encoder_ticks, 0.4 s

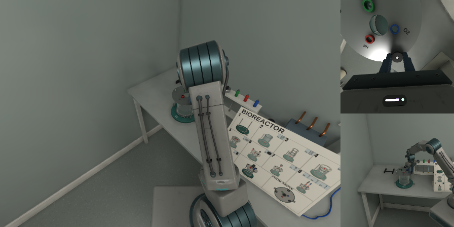R joints -24 35 -31 94 21 57 170, 600 21 184, 1 0 -100, -6 -100 0, 29. Torso joints 574. Base. Camera 3 151 734, 67 0 -74, 1 -100 0
1772,2446,1693,3114,2284,2694,3981,29,574,0,0,2048

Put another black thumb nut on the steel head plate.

1772,2445,1692,3113,2283,2697,3981,42,574,0,0,2048
